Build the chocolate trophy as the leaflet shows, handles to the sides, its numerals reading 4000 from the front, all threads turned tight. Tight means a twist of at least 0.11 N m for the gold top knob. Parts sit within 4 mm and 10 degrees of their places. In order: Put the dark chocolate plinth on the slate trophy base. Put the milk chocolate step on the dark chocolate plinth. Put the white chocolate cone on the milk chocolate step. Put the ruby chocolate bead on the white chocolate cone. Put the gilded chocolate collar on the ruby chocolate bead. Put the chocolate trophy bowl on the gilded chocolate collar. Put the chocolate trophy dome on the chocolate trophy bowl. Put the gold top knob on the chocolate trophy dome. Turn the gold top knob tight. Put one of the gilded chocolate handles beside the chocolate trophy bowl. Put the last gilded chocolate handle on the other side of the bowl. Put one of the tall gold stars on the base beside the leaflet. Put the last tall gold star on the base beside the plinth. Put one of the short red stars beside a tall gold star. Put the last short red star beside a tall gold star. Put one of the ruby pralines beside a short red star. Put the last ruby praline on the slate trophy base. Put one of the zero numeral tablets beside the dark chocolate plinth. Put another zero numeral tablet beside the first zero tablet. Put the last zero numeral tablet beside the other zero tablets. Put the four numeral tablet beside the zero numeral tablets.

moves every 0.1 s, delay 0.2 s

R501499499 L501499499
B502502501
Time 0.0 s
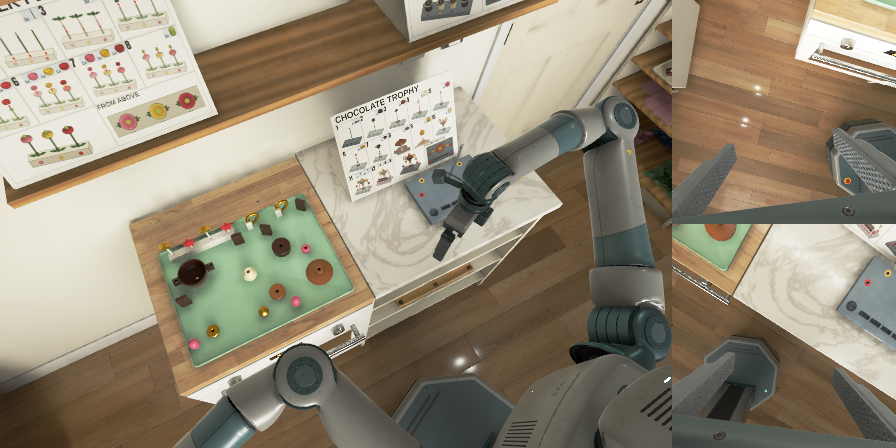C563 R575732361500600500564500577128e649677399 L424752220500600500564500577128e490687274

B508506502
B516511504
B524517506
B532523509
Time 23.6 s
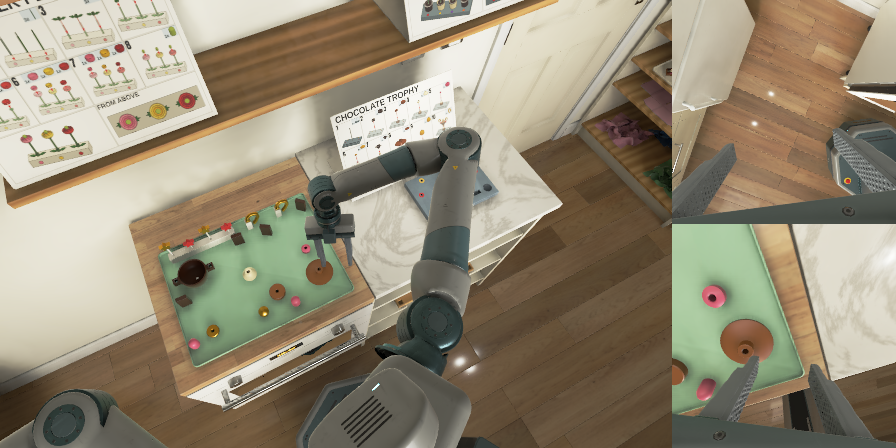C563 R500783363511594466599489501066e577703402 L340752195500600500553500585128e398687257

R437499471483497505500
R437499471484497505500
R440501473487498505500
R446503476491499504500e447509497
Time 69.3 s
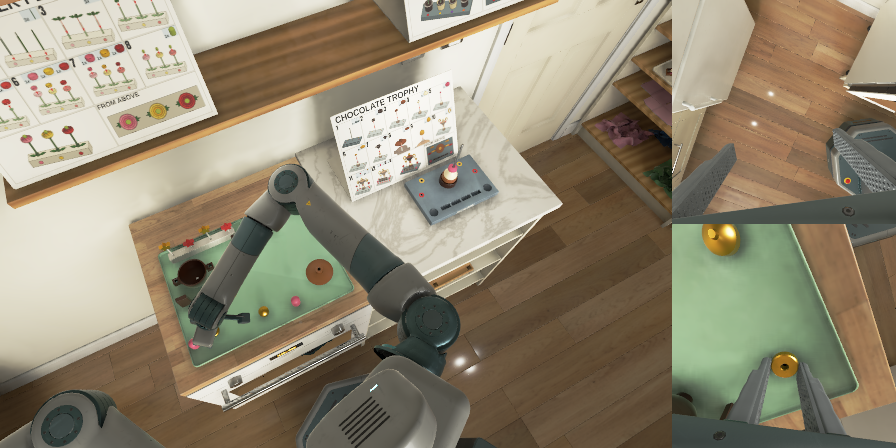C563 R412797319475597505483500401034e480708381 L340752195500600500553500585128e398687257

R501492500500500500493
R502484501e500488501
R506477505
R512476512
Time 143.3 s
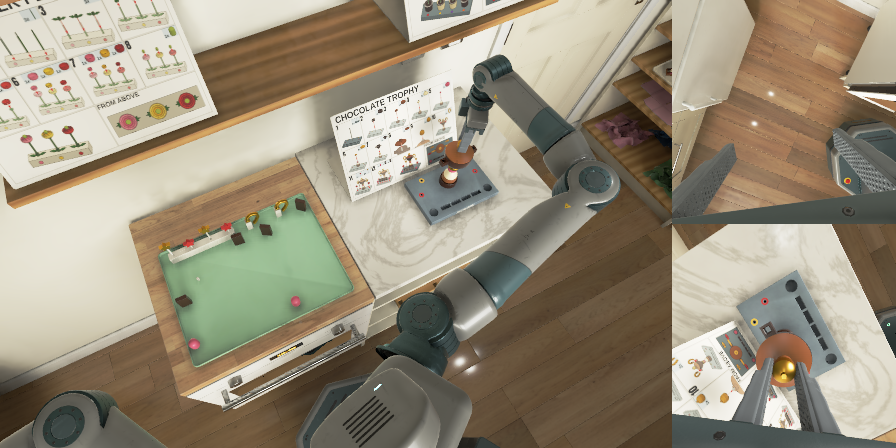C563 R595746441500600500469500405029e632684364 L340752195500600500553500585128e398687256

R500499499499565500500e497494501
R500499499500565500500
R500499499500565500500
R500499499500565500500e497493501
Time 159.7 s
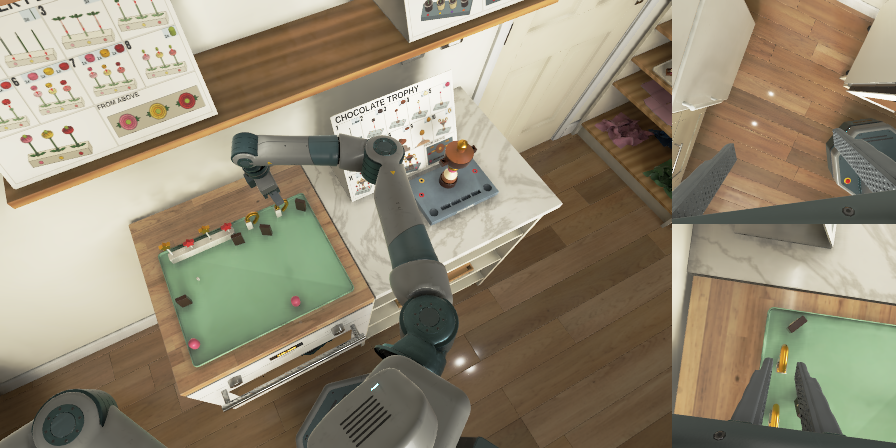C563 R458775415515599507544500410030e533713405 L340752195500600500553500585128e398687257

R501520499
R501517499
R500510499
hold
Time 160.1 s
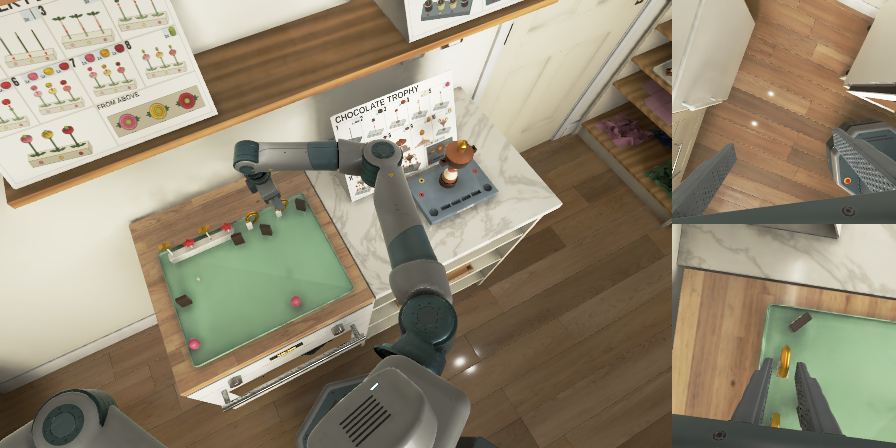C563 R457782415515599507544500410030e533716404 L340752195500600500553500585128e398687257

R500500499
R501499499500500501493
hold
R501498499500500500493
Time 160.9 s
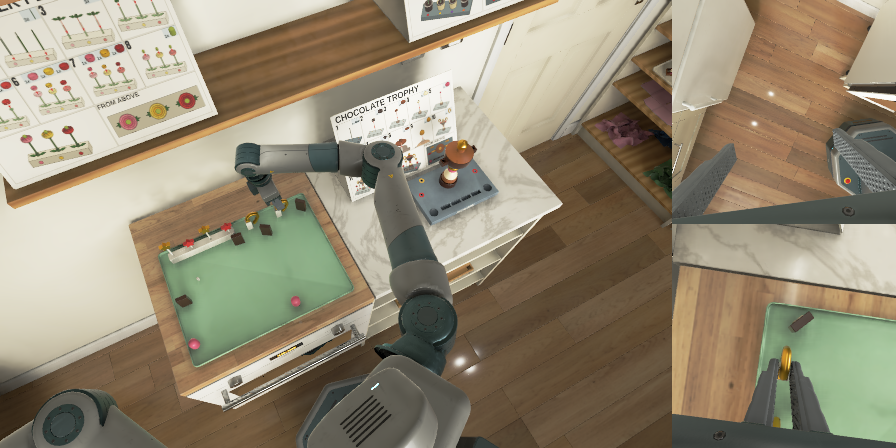C563 R457784415515599507544500410011e533718404 L340752195500600500553500585128e398687257

hold
R500499499500500500496
hold
hold
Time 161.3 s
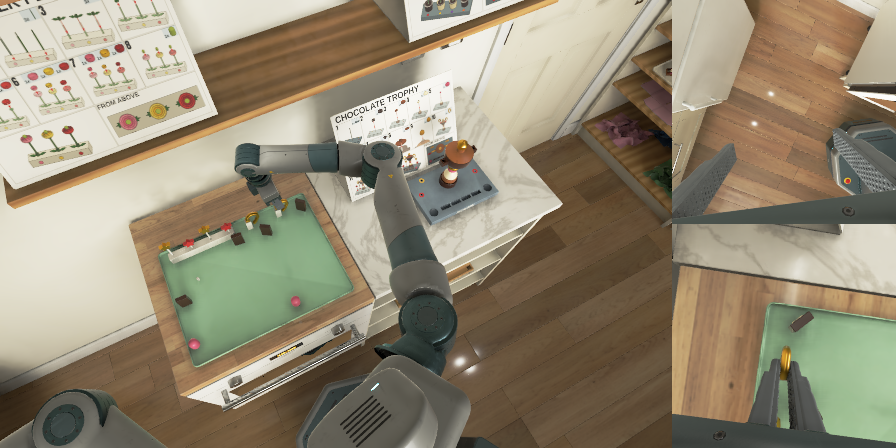C563 R457784415515599507544500410011e533718404 L340752195500600500553500585128e398687257

R501491499
R501483499
R501473499
R504468499
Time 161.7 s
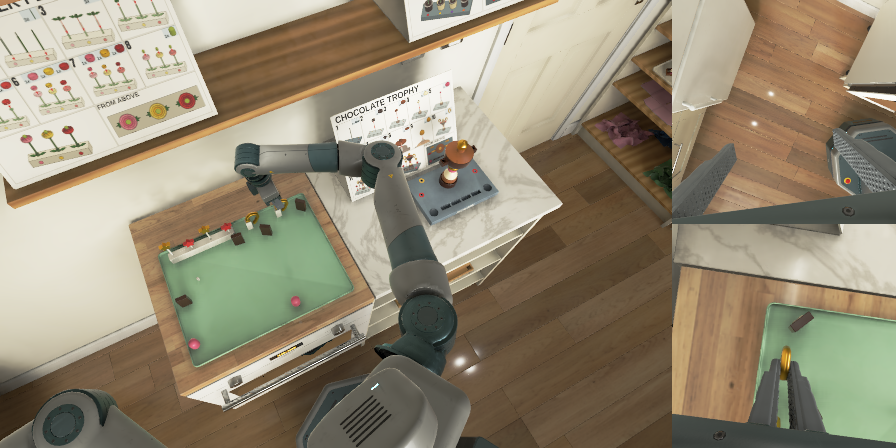C563 R457783415515599507544500410011e533717404 L340752195500600500553500585128e398687257

R517466499
R533468500
R549475501
R560483500
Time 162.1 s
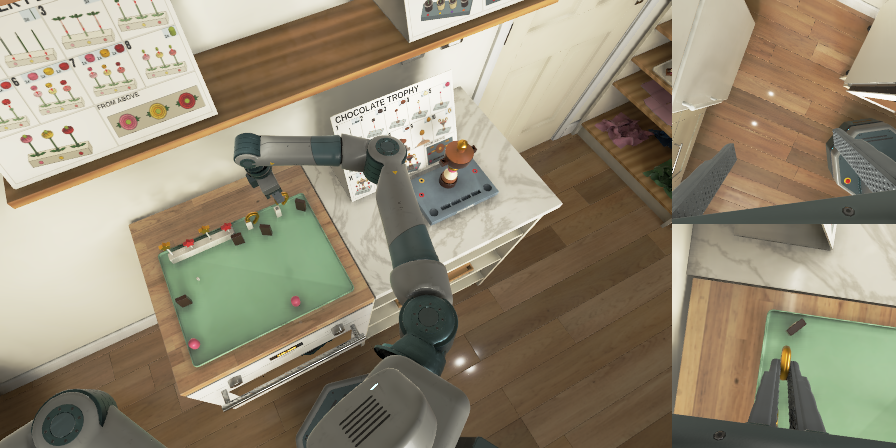C563 R460773415514599508544501410011e535713405 L340752195500600500553500585128e398687257

R566489498500501499500
R568491495500501498500
R568492493
R567492491500500498500
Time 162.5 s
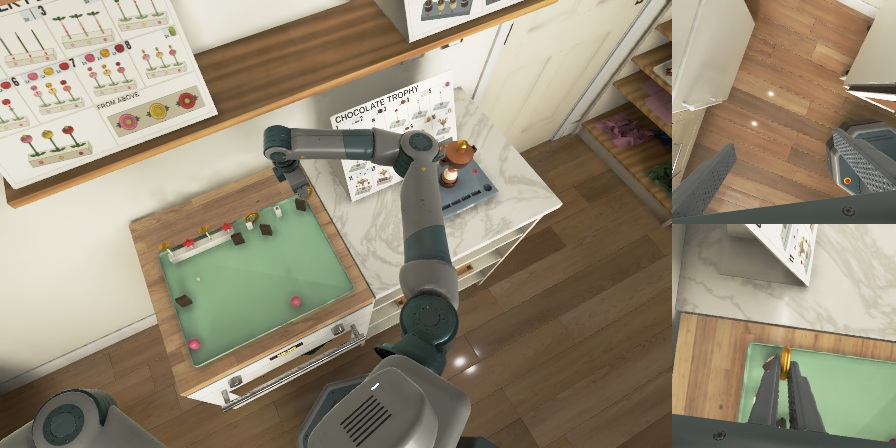C563 R481767415514599508544501410011e553710406 L340752195500600500553500585128e398687257

R567492490500500498500
R567491490500500498500
R568491490500500498500
R567491490500500498500
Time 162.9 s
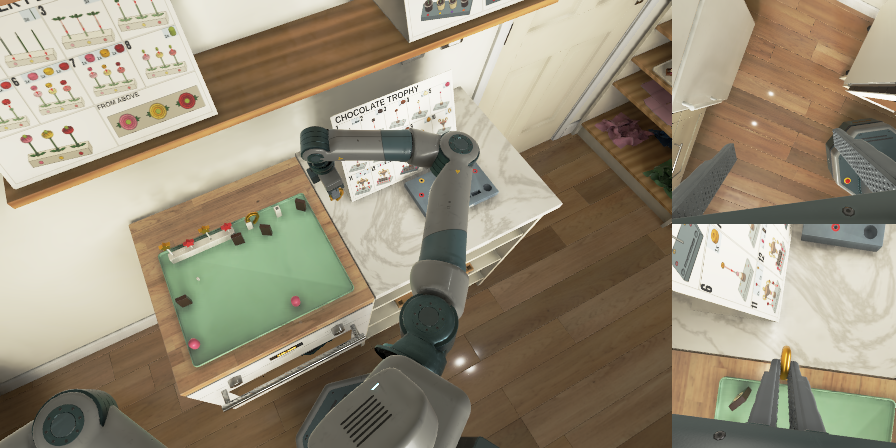C563 R504764412516598509544501410011e576708403 L340752195500600500553500585128e398687256

R567491490500500498500
R567491491500500498500
R567490494500501498500e555492468
R567490496500501498500
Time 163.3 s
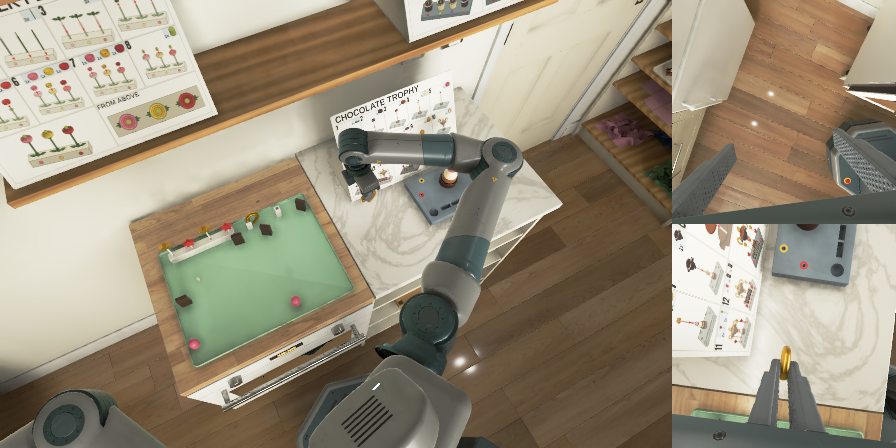C563 R528762409517598510544501410011e598704394 L340752195500600500553500585128e398687256

R567490499500500498500
R567490502500500498500
R567490506e544476455
R566489510501500498500e539471455
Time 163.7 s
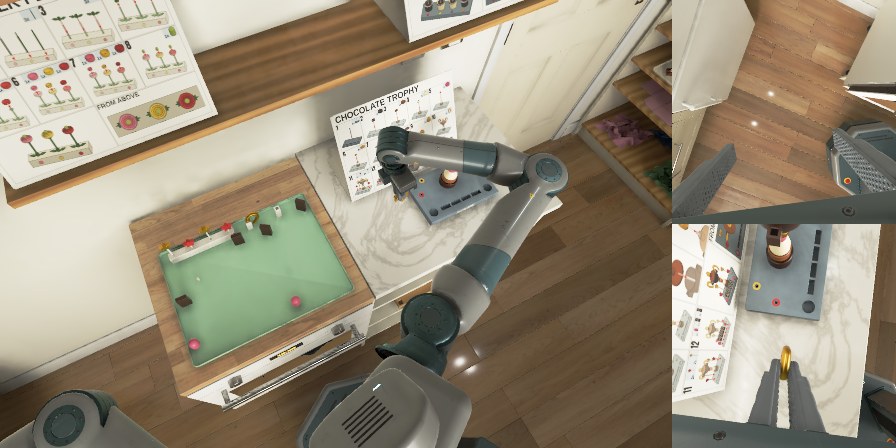C563 R552758408519598510544500410011e619701380 L340752195500600500553500585128e398687256

R565487514e533473457
R563486518502500498500e527483462
R562487522e521490468
R561487526501500498500e516494475
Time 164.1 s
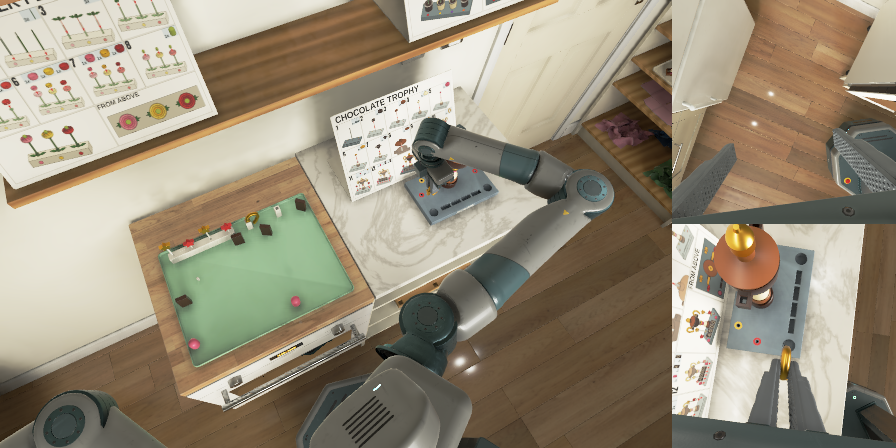C563 R575755411521597510544500410011e633692364 L340752195500600500553500585128e398687256

R560487530501500498500e511497482
R558487533
R554487536
R548487540
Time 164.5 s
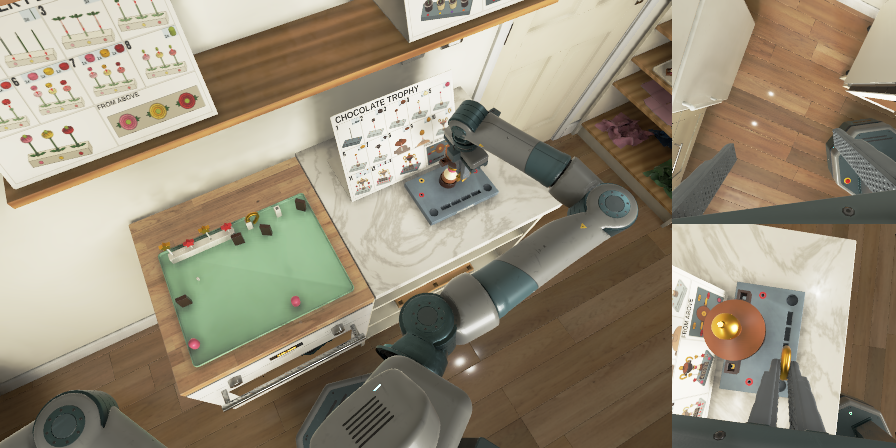C563 R597751421522597510544500410011e640690353 L340752195500600500553500585128e398687256

R531489545e487501521
R512491548
R496494544
R489496534
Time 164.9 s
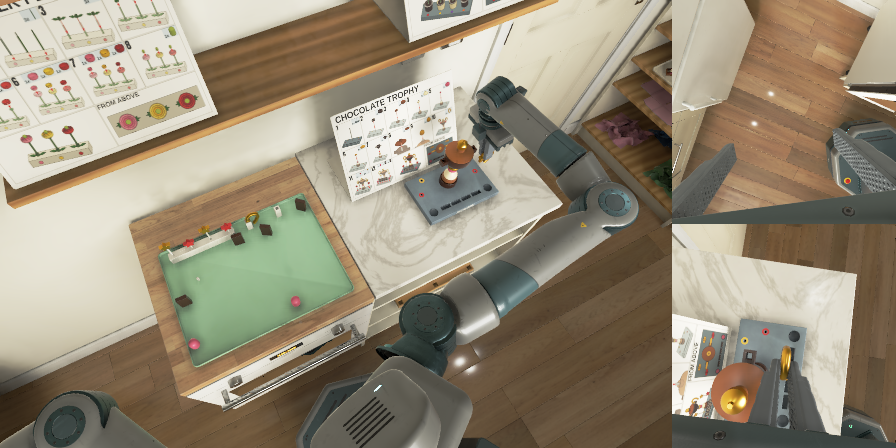C563 R612747436522597510544500410011e640688353 L340752195500600500553500585128e398687256

R490497519
R494498507
hold
R499499499501500500500
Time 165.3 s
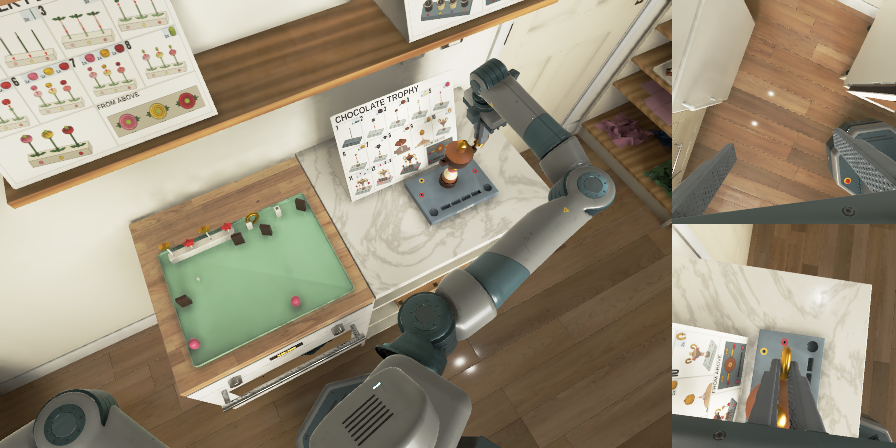C563 R609746447523597510544499410011e633690364 L340752195500600500553500585128e398687256

hold
hold
R499501499
R500503499
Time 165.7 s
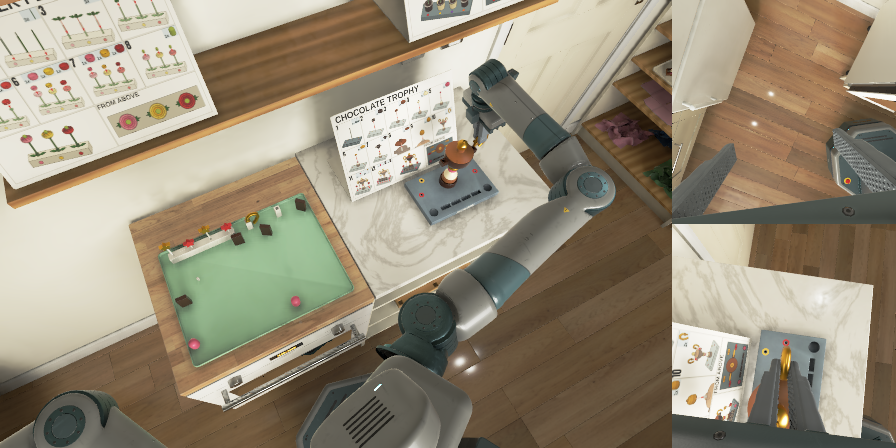C563 R609746447523597511544500410011e633690364 L340752195500600500553500585128e398687256

R500505498
R500506498500500501500
R499507499
R500507499
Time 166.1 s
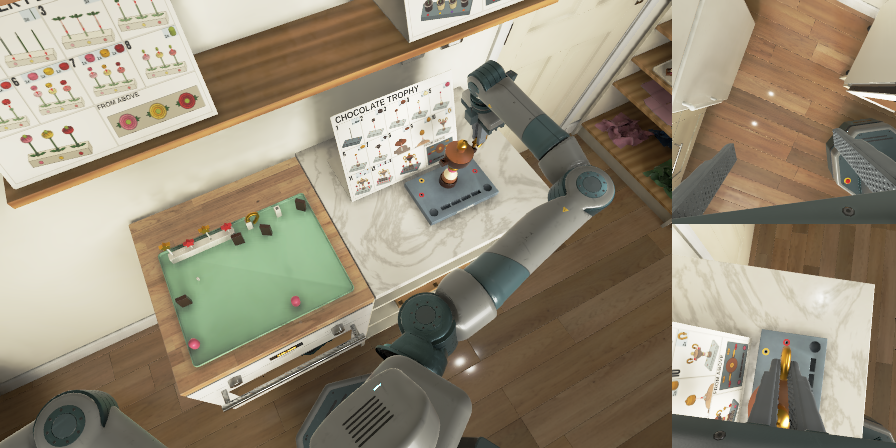C563 R609747447523597511544500410011e633690364 L340752195500600500553500585128e398687256

R500506499
R500506498
R500508499
R500511499
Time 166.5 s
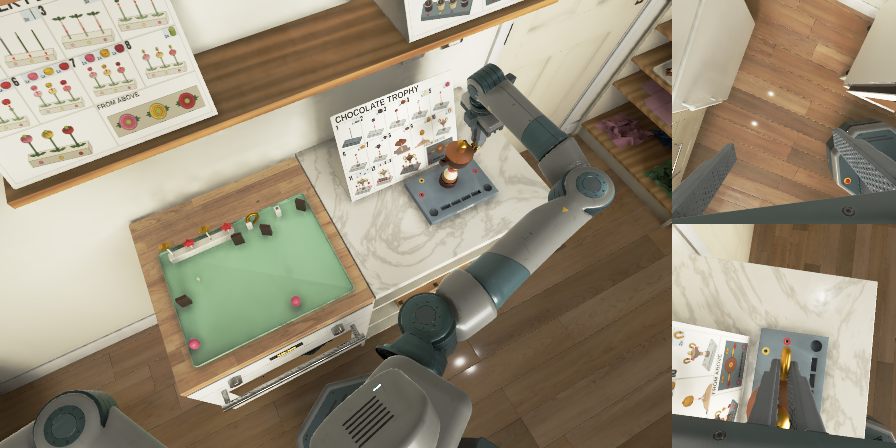C563 R609750447523597511543500410011e633690364 L340752195500600500553500585128e398687256

hold
R500503499
hold
hold
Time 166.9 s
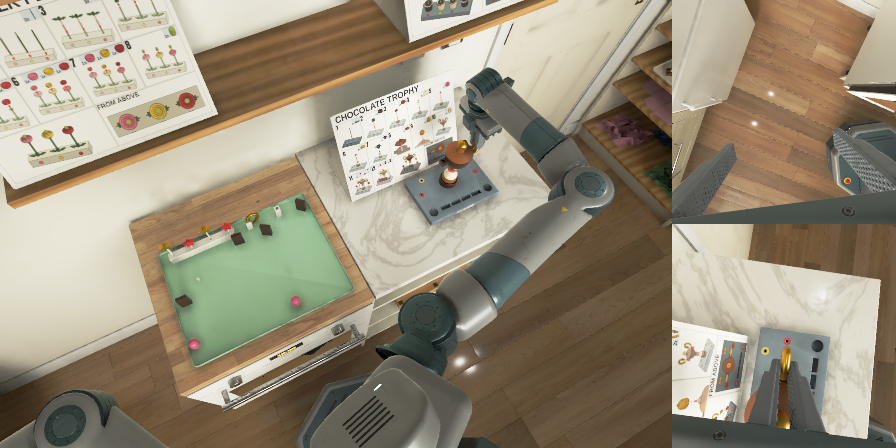C563 R609753447522597511544500410011e633690364 L340752195500600500553500585128e398688256

R500499499500500500510
R500499499500500500509
hold
hold
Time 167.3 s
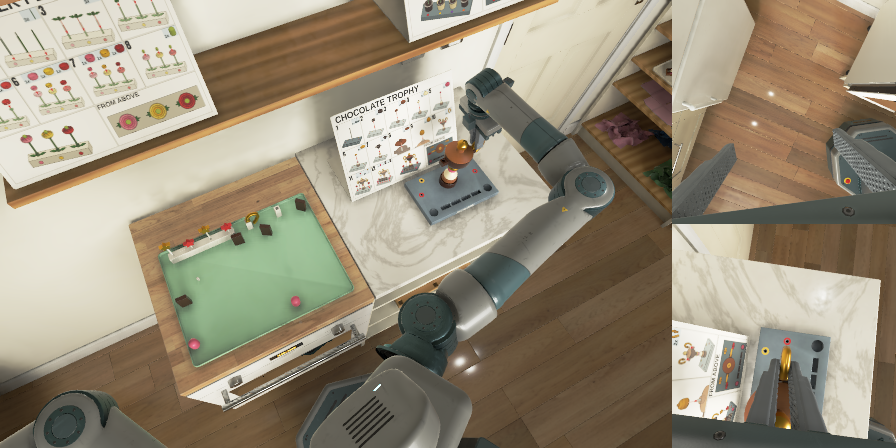C563 R609753447523597511544500410020e633690364 L340752195500600500553500585128e398687256

hold
hold
hold
R501488498e499503502
R499476498
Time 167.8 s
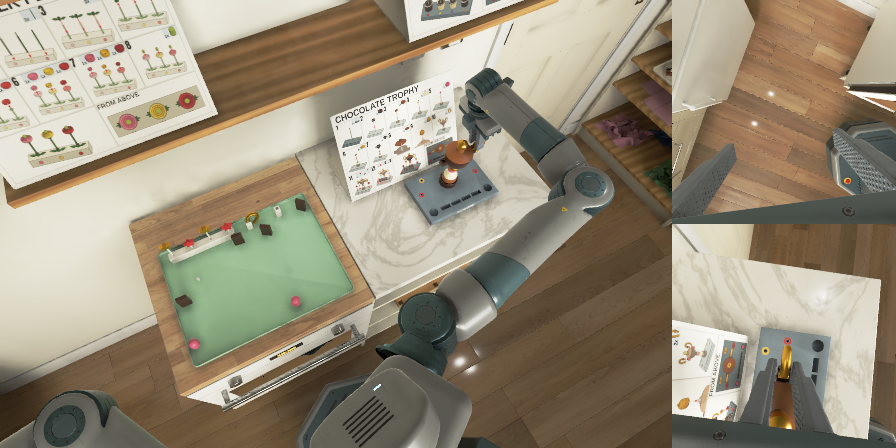C563 R609753447523597511544500410020e633690364 L340752195500600500553500585128e398687256

R494461497
R486453494e491482507
R475451488e490468503
R464456482500500500510e487458502
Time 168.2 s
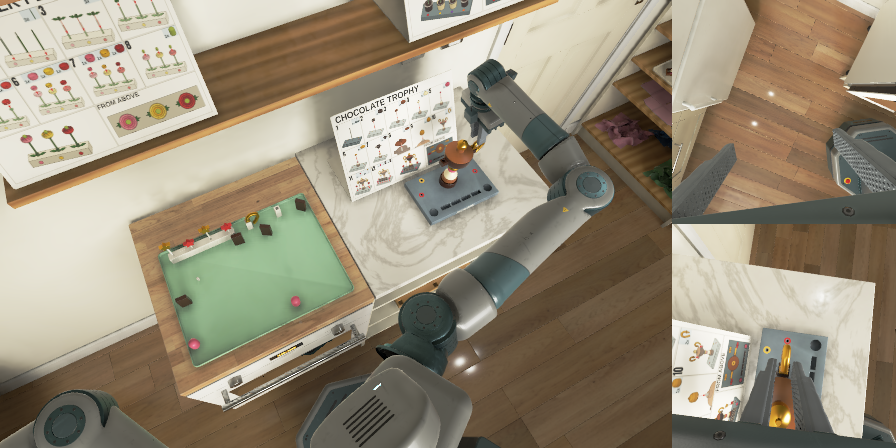C563 R608744447522597511544500410020e632690364 L340752195500600500553500585128e398687256

R455472473e489457497
R451489465499500501500e492470497
R450504459
R451513456499500502500
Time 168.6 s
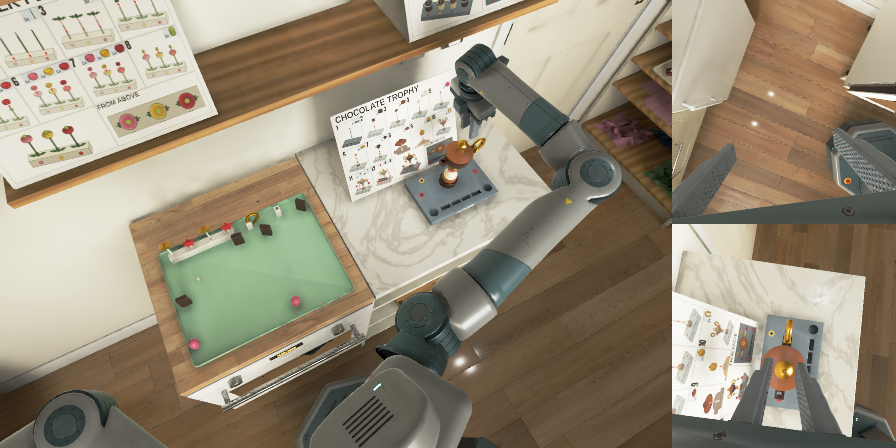C563 R594731441523597511543500410030e629677365 L340752195500600500553500585128e398687256

R452518455
R452521455499500502500
R452522455
R452523456499500502500e489513518
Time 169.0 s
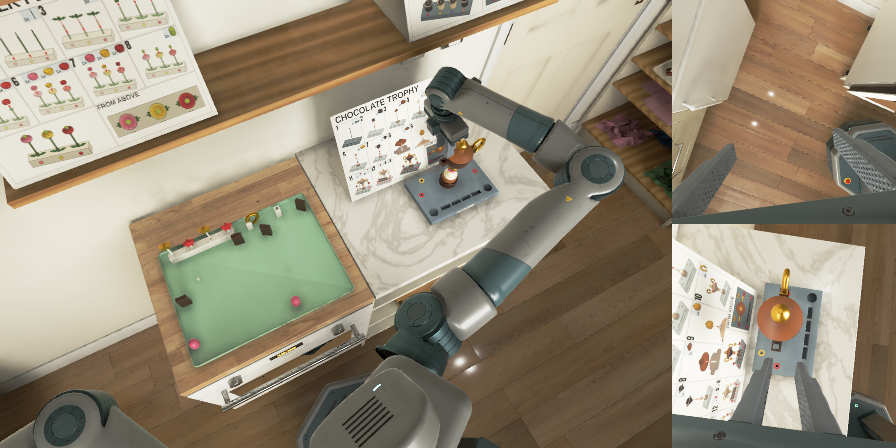C563 R577735427522597511544500410030e628673364 L340752195500600500553500585128e398687256

R451524458499500502500e484518524
R450524461
R447523465498500502500
R444522469
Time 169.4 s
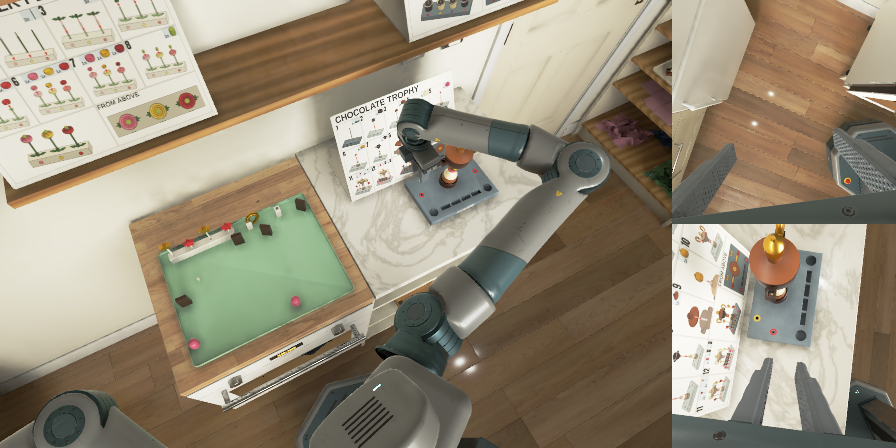C563 R559744412521597511544501410030e624676369 L340752195500600500553500585128e398687256

R441521473
R440520476499500502500
R438519480
R439517483e432568539
